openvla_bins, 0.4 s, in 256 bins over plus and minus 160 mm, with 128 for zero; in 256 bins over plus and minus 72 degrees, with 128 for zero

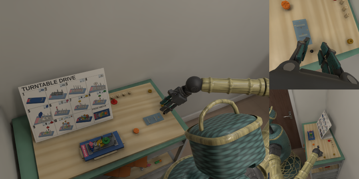R 176 99 1295, -57 54 62, 8 -71 70, 38. Camera 1059, 8 -70 -71

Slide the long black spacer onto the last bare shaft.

126 142 143 128 128 128 51
